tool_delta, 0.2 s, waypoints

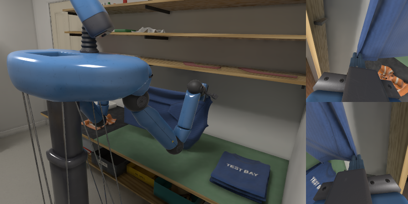R 332 303 1156, 49 39 78, 21 -92 33, 3. L -199 303 1494, 50 38 78, -21 93 -32, 4. Base. Camera 758, 1 30 96, 100 -4 0

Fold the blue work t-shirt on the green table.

R500522490492500500497 L500478490508500500496 B500500500
